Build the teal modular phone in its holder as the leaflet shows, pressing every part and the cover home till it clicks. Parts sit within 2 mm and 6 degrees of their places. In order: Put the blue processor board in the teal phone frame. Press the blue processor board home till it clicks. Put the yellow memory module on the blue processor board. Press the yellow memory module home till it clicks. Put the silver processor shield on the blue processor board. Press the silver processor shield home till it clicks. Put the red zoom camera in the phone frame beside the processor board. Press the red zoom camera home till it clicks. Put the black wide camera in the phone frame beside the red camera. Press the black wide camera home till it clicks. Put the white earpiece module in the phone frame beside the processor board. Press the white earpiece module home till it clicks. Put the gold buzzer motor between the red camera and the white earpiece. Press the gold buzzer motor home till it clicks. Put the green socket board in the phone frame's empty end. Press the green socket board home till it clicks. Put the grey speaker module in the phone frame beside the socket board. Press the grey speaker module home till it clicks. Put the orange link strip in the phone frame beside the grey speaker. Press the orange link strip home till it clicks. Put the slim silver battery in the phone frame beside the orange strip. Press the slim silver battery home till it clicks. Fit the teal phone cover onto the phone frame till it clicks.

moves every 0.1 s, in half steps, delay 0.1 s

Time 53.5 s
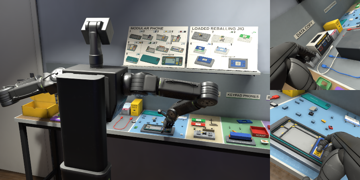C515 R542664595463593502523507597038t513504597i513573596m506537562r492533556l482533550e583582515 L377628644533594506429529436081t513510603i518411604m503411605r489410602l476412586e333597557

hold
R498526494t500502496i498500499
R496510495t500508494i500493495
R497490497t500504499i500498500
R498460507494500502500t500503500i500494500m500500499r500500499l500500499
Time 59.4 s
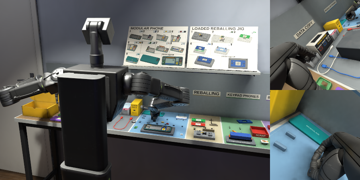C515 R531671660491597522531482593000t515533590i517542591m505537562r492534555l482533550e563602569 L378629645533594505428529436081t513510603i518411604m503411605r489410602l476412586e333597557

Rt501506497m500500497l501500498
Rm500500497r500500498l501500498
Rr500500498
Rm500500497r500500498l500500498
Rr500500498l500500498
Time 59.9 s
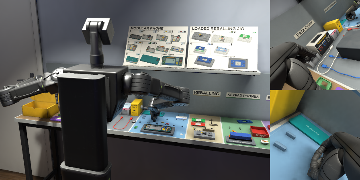C515 R531671660491597522531482593000t514534590i516542591m505537557r492534552l483533547e563602569 L378629645533594505428529436081t513510603i518411604m503411605r489410602l476412586e333597557

Rm500500497r500500498l500500498
R499490498t501504498i501497498m500500499l500500499
R497478497t500495500i499507500m500500502r500500501l500500501
R502462493t499486501i497518501m500499506r500500503l500501503e513474500
R515450489t499483501i497521501m500499506l500500503
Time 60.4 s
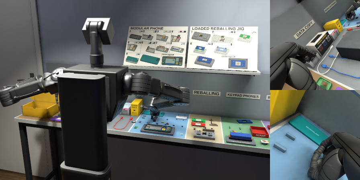C515 R531669660491597522531482593000t514533590i517543591m506537555r492534550l482533545e564601569 L378629645533594505428529436081t513510603i518411604m503411605r489410602l476412586e333597557

R528448489t499485501m500500505l500500503
R534452489i499508499r500500502
R529466491t500497499
R519480494t500499499l500500501
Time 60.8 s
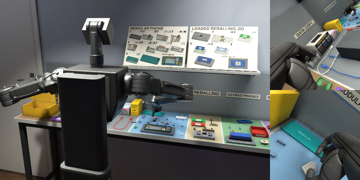C515 R534661659491597522531482593021t513516591i514563592m506536562r492534553l482533549e568596566 L378629645533594505428529436081t513510603i518411604m503411605r489410602l476412586e333597557

Rr499500502
R501498497
hold
hold
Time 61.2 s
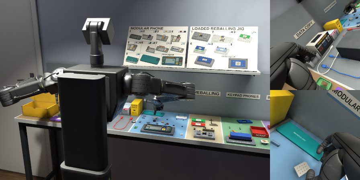C515 R536659658491597522531482593023t513515590i513564591m506536562r491534555l482533550e569594565 L378629645533594505428529436081t513510603i518411604m503411605r489410602l476412586e333597557

R503490495501506502500
R504480494501512504500
R508480491504520507500
R508486491507526508500
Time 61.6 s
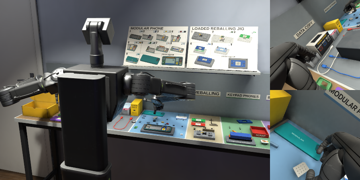C515 R537657658491597522536482592023t513515590i513564591m506536562r491534556l482533550e570594565 L378629645533594505428529436081t513510603i518411604m503411605r489410602l476412586e333597557

R509494489508532510500
R510498486508536512500
R512498486510538511500e498516494
R512500486512538511500e497516497
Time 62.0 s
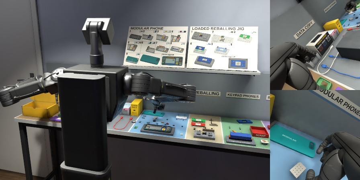C515 R538656656490595529554481582023t513515590i513564591m506536562r491534556l482533550e570596563 L378629645533594505428529436081t513510603i518411604m503411605r489410602l476412586e333597557

R510502486511536509500
R508506487509532508500
R507512489508524506500
R504516492506518504500
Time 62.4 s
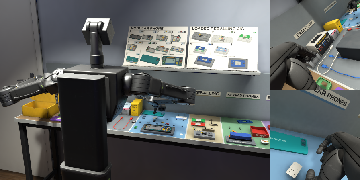C515 R540656654492593537572480567023t513515590i513564591m506536562r491534556l482533550e569599562 L378629645533594505428529436081t513510603i518411604m503411605r489410602l476412586e333598557

R503514495
hold
hold
hold
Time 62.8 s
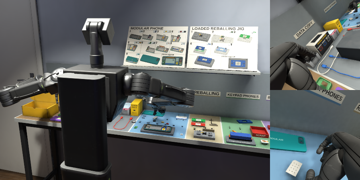C515 R540658654492592539576480562023t513515590i513564591m506536562r491534556l482533550e568602562 L378629645533594505428529436081t513510603i518411604m503411605r489410602l476412586e333597557

R493506504
R483516514
R474526523502500499500
R471532528
R475536527
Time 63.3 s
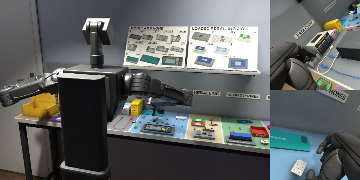C515 R539660655492592539576480562023t513515590i513564591m506536562r491534556l482533550e566604565 L378628645533594505428529436081t513510603i518411604m503411605r489410602l476412586e333597557

R483538520
R493532511e480512515
R501526504
hold
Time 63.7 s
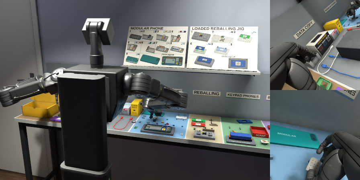C515 R535667660493592539575479562023t513515590i513564591m506536562r491534556l482533550e560608569 L378629645533594505428529436081t513510603i518411604m503411605r489410602l476412586e333597557

R504506499
hold
R501500497
hold
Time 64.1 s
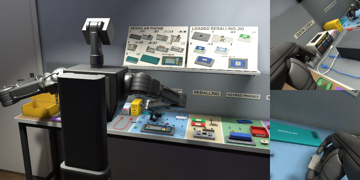C515 R535670661493592540575479562023t513515590i513564591m506536562r491534556l482533550e560608569 L378629645533594505428529436081t513510603i518411604m503411605r489410602l476412586e333597557

Rt500502500i500498500
Rt501504500i501495500
hold
Rt501504500i501495500
Ri500496500
Rt500502500i500496500
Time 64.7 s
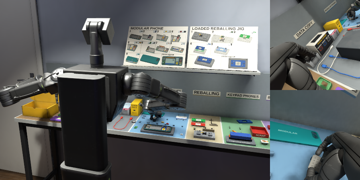C515 R535670661493592540575479562016t514519590i514559591m506536562r491534556l482533550e560608569 L378629645533594505428529436081t513510603i518411604m503411605r489410602l476412586e333597557

Rt499499500i500499500
Rt500502499i501496499m500500498r500500498l500500499
Rt500504498i501495497m500500497l501500498
Ri501495498r500500497
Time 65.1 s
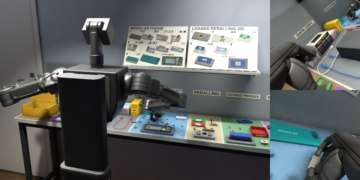C515 R535669661493592540575479562016t514519591i514558592m506536562r491534555l482533550e560608569 L378629645533594505428529436081t513510603i518411604m503411605r489410602l476412586e333597557

Rt500506498i501493498m500500497l501500498
Rm500500497r500500498l501500498
Rr500500498l500500498
Rm500500497r500500498l500500498
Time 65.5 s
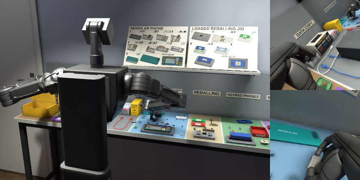C515 R535669661493592540575479562016t514519591i514558592m506536558r491533553l482533547e560608569 L378629645533594505428529436081t513510603i518411604m503411605r489410602l476412586e333597557

R501498497
R501486497m500500497r500500498l500500498
R503472495
R504458486500498500500
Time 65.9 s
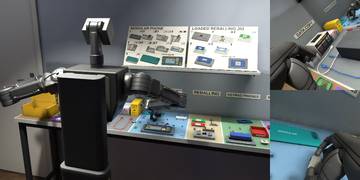C515 R535668661493592540576479562016t514519591i514558592m506536554r492533550l482533545e560608569 L378629645533594505428529436081t513510603i518411604m503411605r489410602l476412586e333597557

R507450470500492500500m500501499r500501498l500501499
R512454446498484501500
R518464420498474501500e563462429
R524476398496466501500e569456408
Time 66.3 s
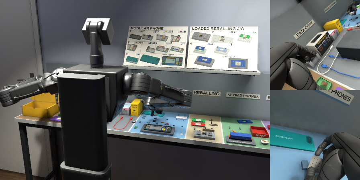C515 R536660655491592539572479567016t514519591i514558592m506537553r492534548l482534544e565604565 L378629645533594505428529436081t513510603i518411604m503411605r489410602l476412586e333597557

R526486386493460504500e567452394
R527492384490460508500e558450388
R526496386489460510500e548448390
R524500393487460511500
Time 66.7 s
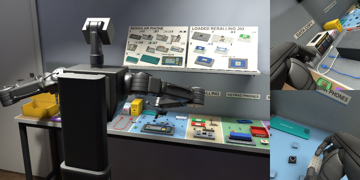C515 R540658635480593531555484582016t514519591i514558592m506537553r492534548l482534544e577596547 L378628645533594505428529436081t513510603i518411604m503411605r489410602l476412586e333597557

R522502400485462511500
R520506412485466511500
R518508425487470511500
R514516441489478510500
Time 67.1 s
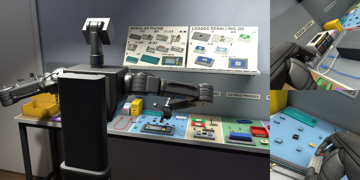C515 R544658618469593518536494593016t514519591i514558592m506537553r492534548l482534544e583588530 L378628645533594505428529436081t513510603i518411604m503411605r489410602l476412586e333597557

R510522455492484507500
R506520473
R504510486
hold
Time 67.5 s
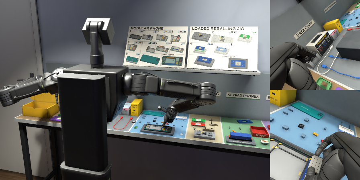C515 R545662611464593511528500596016t514519591i514558592m506537553r492534548l482534544e583585524 L378628645533594505428529436081t513510603i518411604m503411605r489410602l476412586e333597557

hold
hold
R499506498500502500500
R499512498
R499516498500502500500
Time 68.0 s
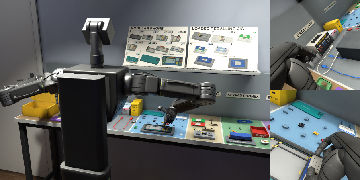C515 R545662610464593511528500596016t514519591i514558592m506537553r492534548l482534544e583585524 L378628645533594505428529436081t513510603i518411604m503411605r489410602l476412586e333597557

R500516500500502500500
R500514500
R501512497
hold
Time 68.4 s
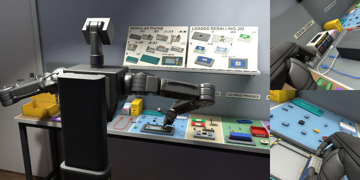C515 R545665610464593511529500596016t514519591i514558592m506537553r492534548l482534544e583586525 L378628645533594505428529436081t513510603i518411604m503411605r489410602l476412586e333597557

R499502498
hold
hold
Rt500503499i501496498r500501500
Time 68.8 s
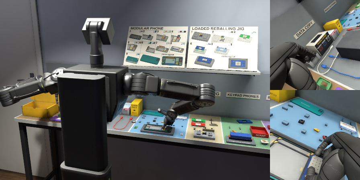C515 R545666610465593511529500596016t515519591i514558592m506537553r492534548l482534544e583587525 L378628645533594505428529436081t513510603i518411604m503411605r489410602l476412586e333597557

Rt500500501i500499500r500500499
Rt500499500i500501500r500499500
Rt500498500i500502500r500499500
Rt500497500i500503500
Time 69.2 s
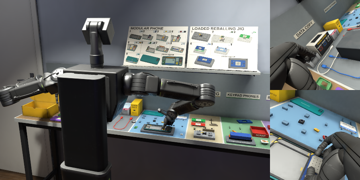C515 R545666610464593511529500596016t515519591i515558592m506537553r492534548l482534543e583587526 L378628645533594505428529436081t513510603i518411604m503411605r489410602l476412586e333597557

Rt499496500i499504500
Rt499496501i499505501
Rt499496501i499505501
Ri499506501
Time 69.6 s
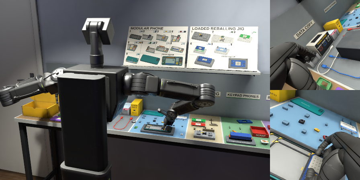C515 R545666610465593511529500596020t514516590i514560592m506537553r492534548l482534544e583587526 L378628645533594505428529436081t513510603i518411604m503411605r489410602l476412586e333597557

hold
hold
Rt499498500i500503501
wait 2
R501496497t497492501i499510500m500499504r500500502l501499502
R501488497t498484507i499518505m500500505r500501504l501499505
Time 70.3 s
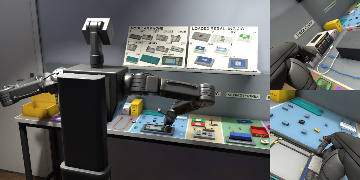C515 R545666610465593511529500596024t514514590i514563592m506537553r492534548l482534544e583587526 L378628645533594505428529436081t513510603i518411604m503411605r489410602l476412586e333597557

R501482497t498483507i499519506m500500506r500500504
R501478497t498486505i499506504m500500505l500499503
R499482490498500501500t499491502i500497501m500500504r500500502
R496484482494498502500t501503500i500493500r500500502l500500502
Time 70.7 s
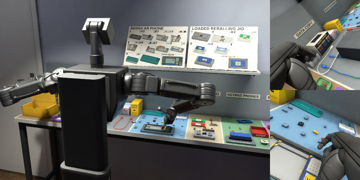C515 R545663610465593511529500596050t511497597i513580597m506537560r492534552l482533548e583586525 L378629645533594505428529436081t513510603i518411604m503411605r489410602l476412586e333597557

R494488475490496503500t501508499m500500502
R494494468489494504500r500500502
R494496468489494504500t500505499
R495500470490496503500
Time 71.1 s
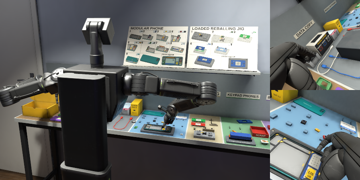C515 R544661606463593505527506596041t512503597i513575597m506537562r492534554l482533550e583584522 L378628645533594505428529436081t513510603i518411604m503411605r489410602l476412586e333597557

R494502477492498502500r500500501
R496504482494498502500
hold
hold
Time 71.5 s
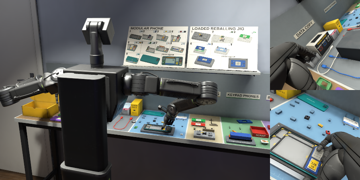C515 R543662602461592500525511596039t512504597i513575597m506537562r492534555l482533550e583583520 L378628645533594505428529436081t513510603i518411604m503411605r489410602l476412586e333597557

hold
R499500498
hold
R499502498
R503506497
R506510498
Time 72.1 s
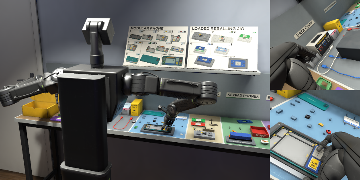C515 R543662602461592499525511596039t512504597i513575597m506537562r492534555l482533550e583583520 L378628645533594505428529436081t513510603i518411604m503411605r489410602l476412586e333597557

R504514499
R501518497
R499520496
R499522496
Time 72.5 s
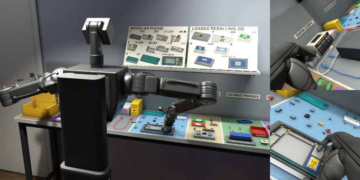C515 R544663602462592500525510596038t512504597i513574596m506537562r492534555l482533550e583583521 L378628644533594505428529436081t513510603i518411604m503411605r489410602l476412586e333597557

R499520496
hold
Ri498502503
hold
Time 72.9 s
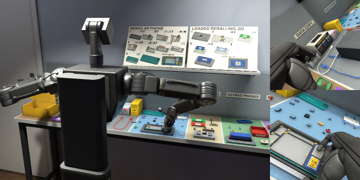C515 R544664602462593502525509596038t512504597i514573595m506537562r492534555l482533550e583584521 L378628644533594505428529436081t513510603i518411604m503411605r489410602l476412586e333597557

hold
R498496494t501504495i499494497
R499476498494498502500t501511494i500489497
R508458518498494501500t501512495i500488496
R518446543506486500500t501511497i501491498
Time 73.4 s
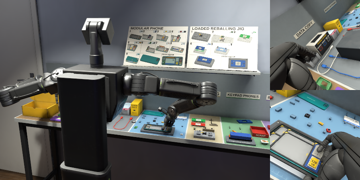C515 R544663602462592500525510596032t513508593i513568594m506537562r492534556l482533550e583583520 L378629645533594505428529436081t513510603i518411604m503411605r489410602l476412586e333597557

R529458570512476498500t501510499i501494499e503486541
R539474593516468499500t501508500i501495500
R547488607516464497500t500504500
R551496612512462498500t499496499i500497499m500500499r500500499
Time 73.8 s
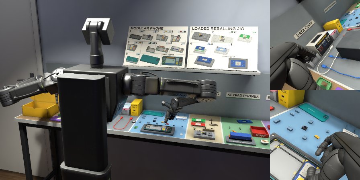C515 R548656613462593500512505599014t514521591i514559592m506537562r492534556l482533550e584581526 L378628644533594505428529436081t513510603i518411604m503411605r489410602l476412586e333597557

R546502603506462498500t500496500i500498500m499500500r499500500
R537510589503466501500t501501500
R525520563503476501500t501503500
R515530539502486499500
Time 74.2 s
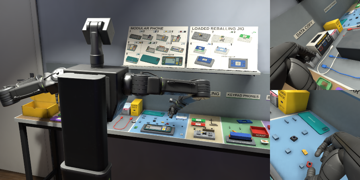C515 R557656632463593496489501599014t514519591i514556592m505537562r491534555l482533550e581585543 L378628645533594505428529436081t513510603i518411604m503411605r489410602l476412586e333597557

R508526518i501496499m501500500r501500500
R504514505500498500500t500501500i500499500
Rt500502499i500498499
Rt500501500i499501500
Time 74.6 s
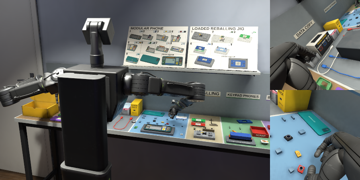C515 R559660637463593494483500599010t514523590i515554591m505537562r492534555l482533550e578590549 L378628645533594505428529436081t513510603i518411604m503411605r489410602l476412586e333597557

Ri500501500
R497502499
R488512495499498498500
R477524493499494498500
R472536492500494500500
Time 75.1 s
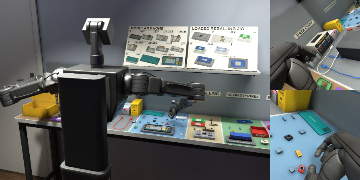C515 R558661637463593493483500598010t514524590i515555591m506537562r492534555l482533550e578591550 L378628645533594505428529436081t513510603i518411604m503411605r489410602l476412586e333597557

R472544492500494500500
R481542494e490520514
R491534497e491514511
R497520497
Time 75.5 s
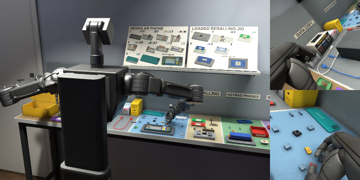C515 R554668636464593492479501598010t514524590i515555591m506537562r492534555l482533550e576594551 L378628645533594505428529436081t513510603i518411604m503411605r489410602l476412586e333597557

hold
hold
hold
Rt500503500i500498500
Rt500505500i500495500
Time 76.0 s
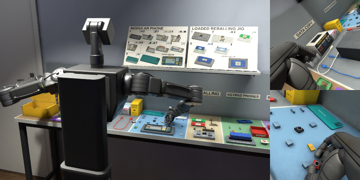C515 R553671636464593492479501598010t514524590i515555591m506537562r492534555l482533550e576595552 L378628645533594505428529436081t513510603i518411604m503411605r489410602l476412586e333597557

hold
Ri500495500
Ri500495500
Ri500497500
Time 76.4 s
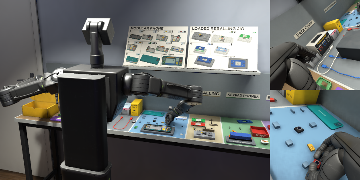C515 R553671636464593492479501598003t514528590i515550592m506537562r492534555l482533550e576595552 L378628645533594505428529436081t513510603i518411604m503411605r489410602l476412586e333597557

Rt500499499i500499499
Rt500501499i500497499m500500498r500500498l500500498
Rt500502499m500500497
Rt500504501i500496501m499500501r500500501l500500501
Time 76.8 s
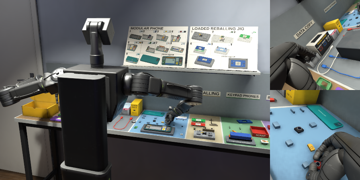C515 R553671636464593492479501598002t514528590i515548591m506537562r492534555l482533550e576595552 L378628645533594505428529436081t513510603i518411604m503411605r489410602l476412586e333597557

Rt500504501i500498501l500500501
Rt500504501i500501500
Rt500504500
Rt500504500
